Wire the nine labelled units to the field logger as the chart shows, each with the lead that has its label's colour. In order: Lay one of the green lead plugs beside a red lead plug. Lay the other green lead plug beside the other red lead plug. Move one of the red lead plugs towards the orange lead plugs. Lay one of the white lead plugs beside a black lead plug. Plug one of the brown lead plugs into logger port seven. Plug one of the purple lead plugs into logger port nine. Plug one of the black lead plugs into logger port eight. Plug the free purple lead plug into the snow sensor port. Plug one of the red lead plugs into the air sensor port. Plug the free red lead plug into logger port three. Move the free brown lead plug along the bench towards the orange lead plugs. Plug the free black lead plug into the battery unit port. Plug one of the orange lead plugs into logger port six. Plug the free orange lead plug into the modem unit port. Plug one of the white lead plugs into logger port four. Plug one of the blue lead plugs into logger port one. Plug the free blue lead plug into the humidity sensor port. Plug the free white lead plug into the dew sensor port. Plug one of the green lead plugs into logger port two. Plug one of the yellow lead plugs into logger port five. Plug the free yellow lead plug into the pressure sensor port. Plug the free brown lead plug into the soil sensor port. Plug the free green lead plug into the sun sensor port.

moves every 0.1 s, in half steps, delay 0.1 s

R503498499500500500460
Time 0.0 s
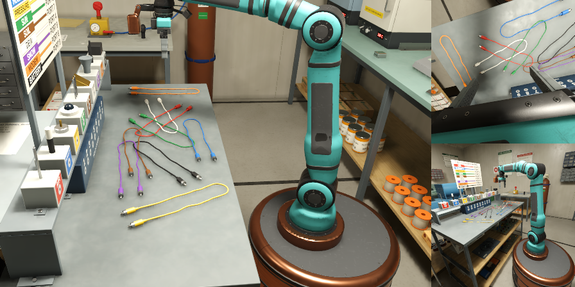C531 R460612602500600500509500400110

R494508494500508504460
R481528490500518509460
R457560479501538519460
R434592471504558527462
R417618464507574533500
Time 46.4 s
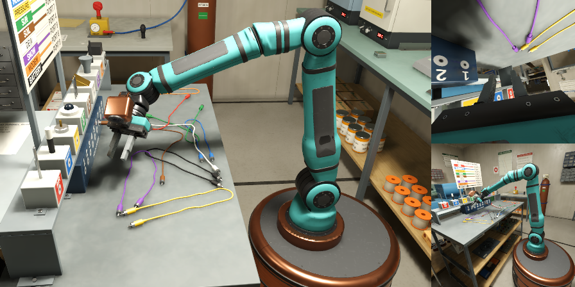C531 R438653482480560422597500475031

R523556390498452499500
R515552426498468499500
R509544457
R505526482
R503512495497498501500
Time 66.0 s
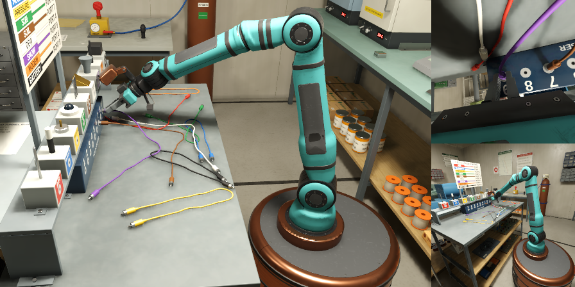C531 R405665588421560492511501401013

hold
hold
hold
hold
hold
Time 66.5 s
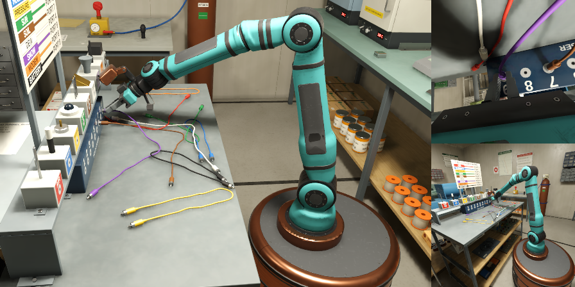C531 R405665588421560492511501401013

hold
hold
hold
hold
hold
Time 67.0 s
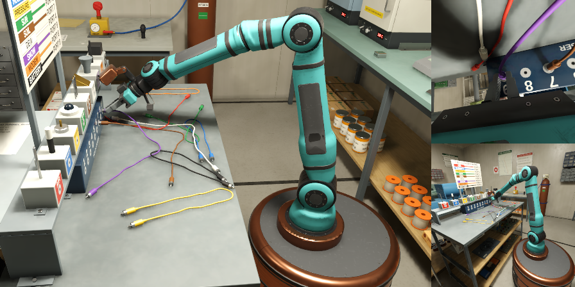C531 R405665588421560492511501401013

hold
hold
hold
hold
R505496498500500500518
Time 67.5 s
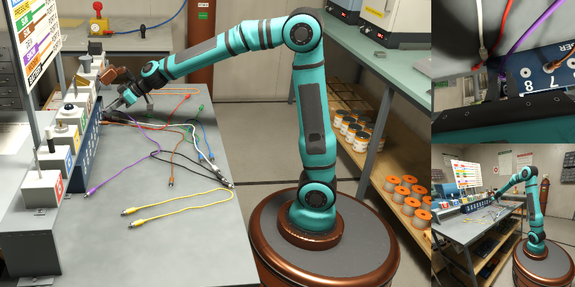C531 R405665588421560492511501401013

hold
hold
hold
R505496498
R521488500
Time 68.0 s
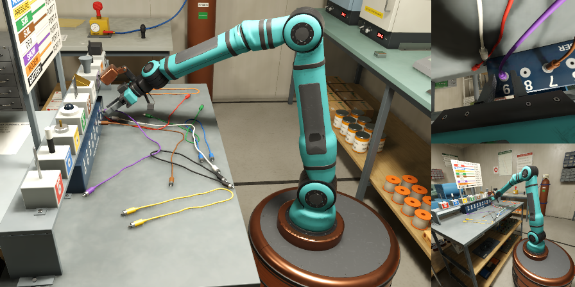C531 R406665588421560491511501401031

R543476500500502500500
R578458494500504496500
R607448483501506489500
R625448463501510482500
R628460448502516476500
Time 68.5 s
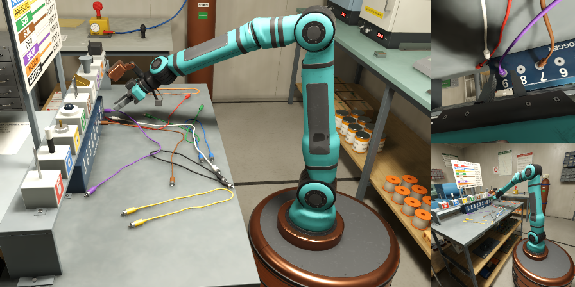C531 R416660587422562493509500400031

R625474433501520469500
R623484423501522464500
R624490412498524461500
R626494404497528455500
R628496396495530454500
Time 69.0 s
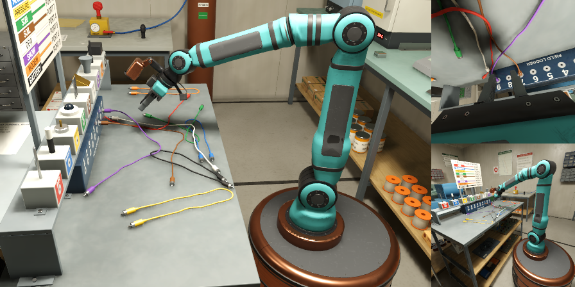C531 R440654576434576501498500400031

R629498390493530451500
R628502385490530451500
R623502380486532449500
R619504376485532449500
R616504374481532447500
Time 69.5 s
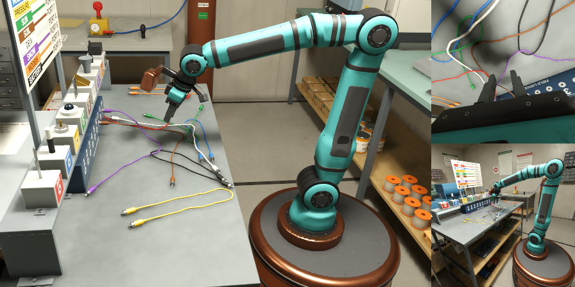C531 R470654551467594509474500403031

R615506371478532447500
R612506367476532448500
R610506364473534449500
R606508362467534451500
R603512360465534452500
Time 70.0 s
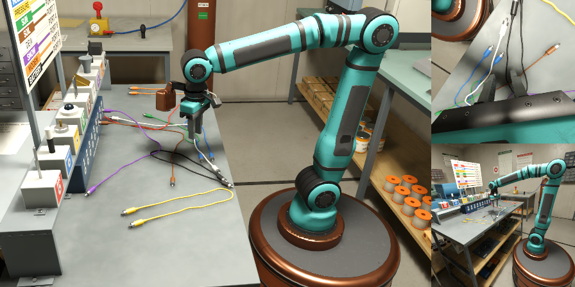C531 R494656525504600499451501413031

R600518361464534453500
R590526371464532458500
R577536387467528464500
R556540417473520474500
R536540446482512483500
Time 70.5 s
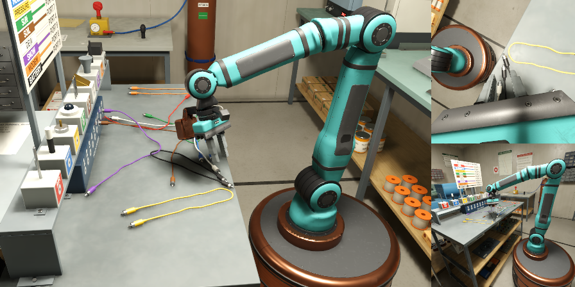C531 R514661498531591473432501427031

R517530473
R507516488495504497500
R502504496
hold
hold
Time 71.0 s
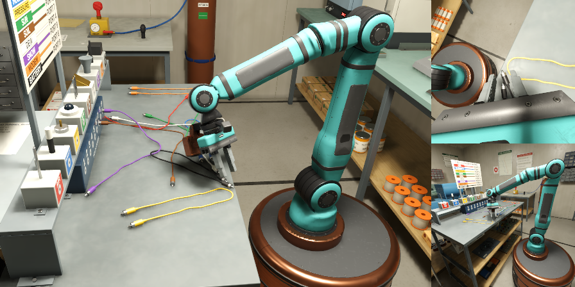C531 R518667491536586464428501431031

hold
hold
R502498501
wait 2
R504512502498488499490
R506528501496476498500
R507546499496468498500
R508552498496470498500
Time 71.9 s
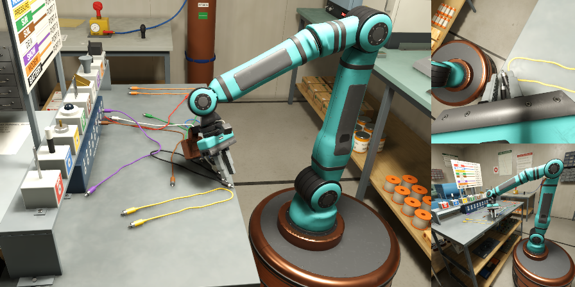C531 R519670491539585465433500425021

R507544499498480499500
R506534501500488500500
hold
R502506501
R502504501500500500496
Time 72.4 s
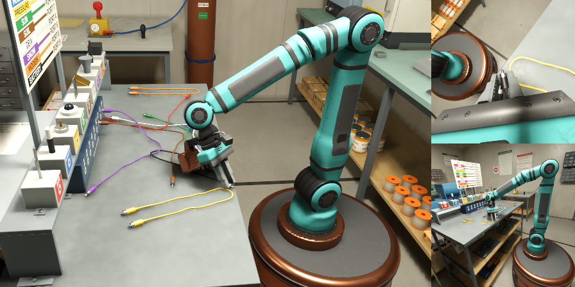C531 R519677491543585470443500418022

hold
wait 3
R500504504
R497504505
R494504508
R491504509503500499482
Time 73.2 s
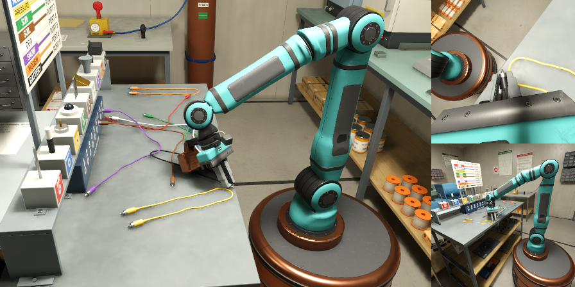C531 R519677491543585469443499418018

hold
hold
hold
hold
hold
R495482509502506501500
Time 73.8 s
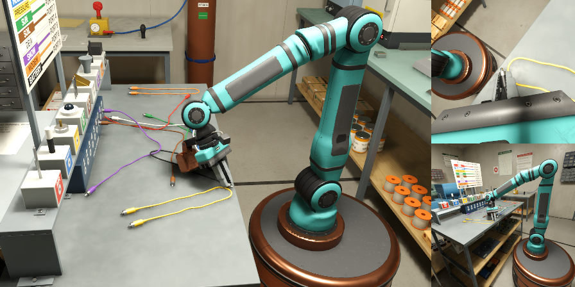C531 R518677492544584469444499417013

R487460516502512501500
R465428536502528501500
R442406553502542501500
R415402577502560501500
R401410592502572501500
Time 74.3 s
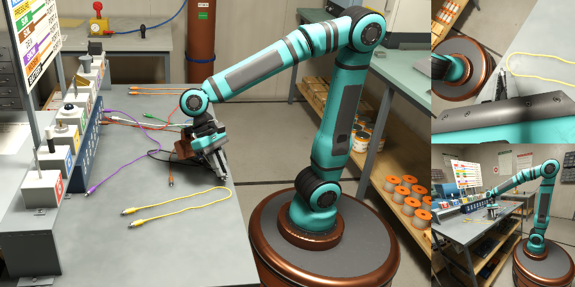C531 R513668496539585465433500426013

R389426601502582501500
R383438607502588501500
R379450610502590501500
R375462614502592501500
R373474613502592501500
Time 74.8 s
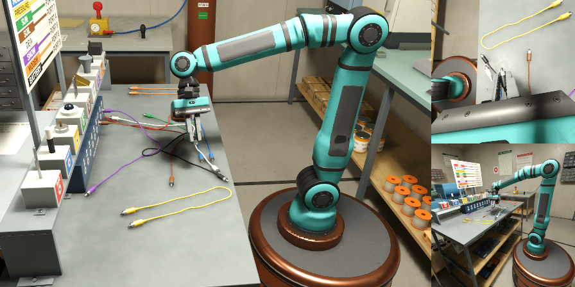C531 R490652517514585450403501475013

R371484617502594501500
R374496616502594501500
R371506617502594501500
R372518615502594501500
R370526614504592502500
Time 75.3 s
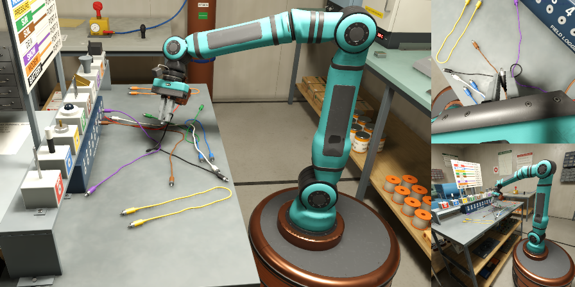C531 R462649541480586453409501541013

R372534611504590502500
R371542608502588501500
R371548601502584501500
R370552594502578501500
R377550577502566501500
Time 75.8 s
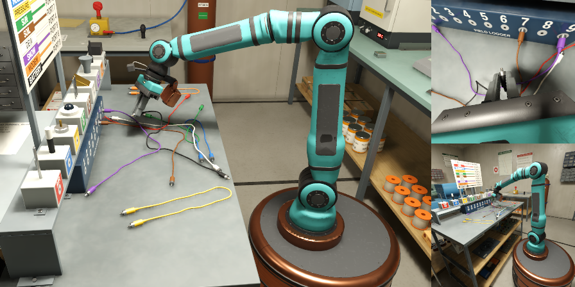C531 R435657564456586475452501588013

R389544558502552501500
R414532533502534501500
R438520514502520501500
R467510503
R485502499
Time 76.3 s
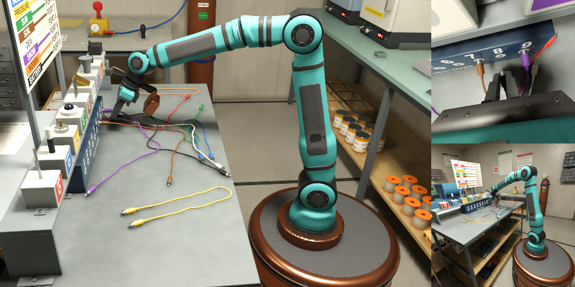C531 R413666576451587493486500599013

hold
hold
hold
hold
hold
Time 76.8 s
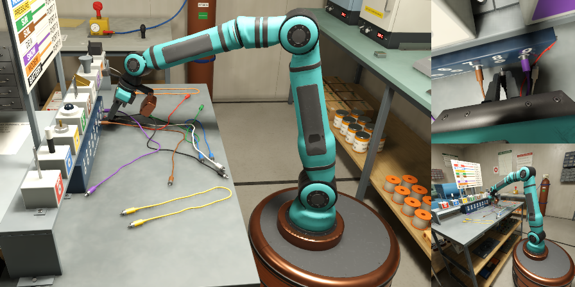C531 R411666576450587494488500599013

hold
R504496497
hold
hold
hold
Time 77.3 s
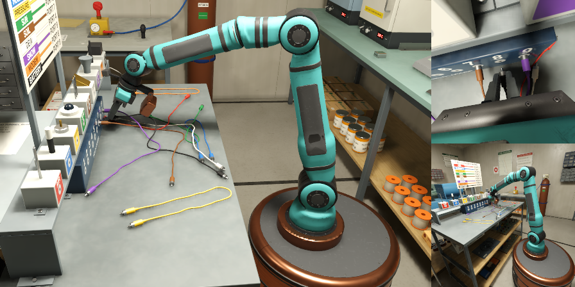C531 R411666576450587494487500599013

R496494500499502502500
R491492500500502504500
R485492499
R486496497500500504500
R484498496
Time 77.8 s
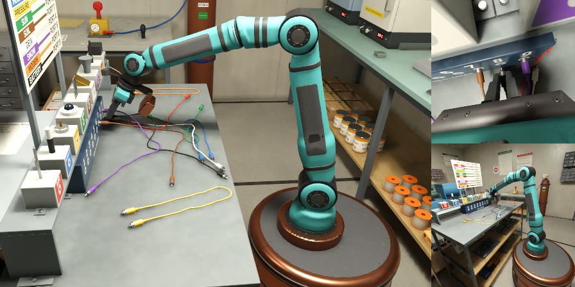C531 R409665576449586494488500599013

R483498498
R481496497
R481496497
R477498497
R477498497
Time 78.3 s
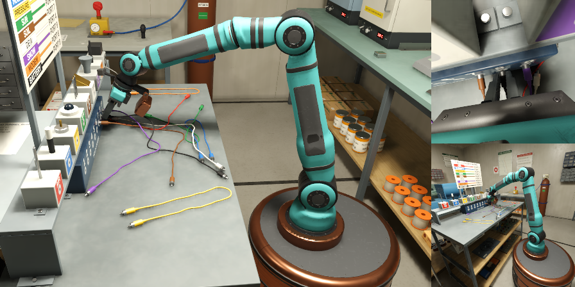C531 R406665575449586494488500599013

R480498499
R483498498
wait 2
R491498500
R498498499
R503498499
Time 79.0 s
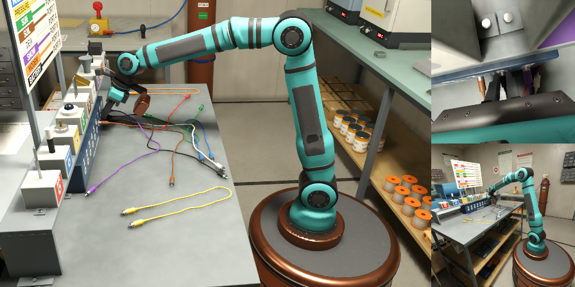C531 R405665575451587494488500599013

R506498501
hold
hold
R505498498
hold
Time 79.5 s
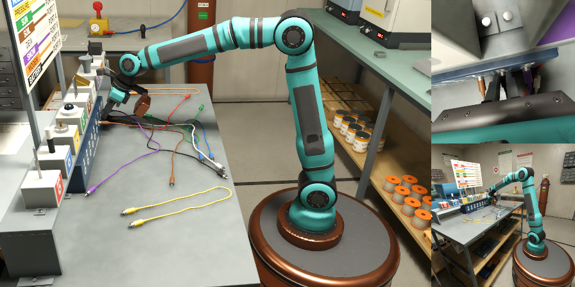C531 R405665575448585494488500599013

hold
R504498500501500498517
hold
R503496499
hold
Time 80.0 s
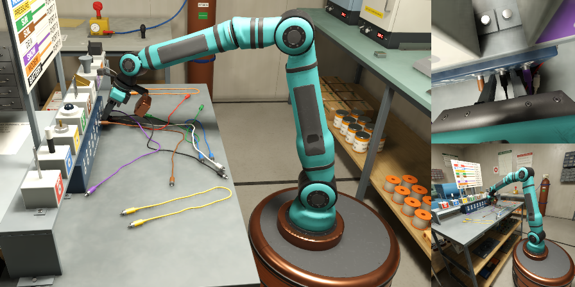C531 R406665576448585494488500599030

R504494497500500500495
R519482494500498500500
R538464484500494500500
R561446451499480497500
R572436409500466496500
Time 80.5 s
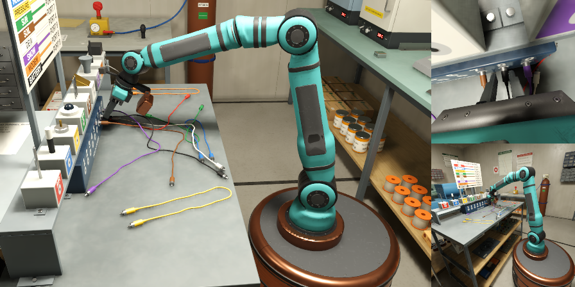C531 R409662574449586493486500599025

R569444367502452492500
R558458341503444490500
R545472327504438488500
R539480321506436489500
R536484319505434491500
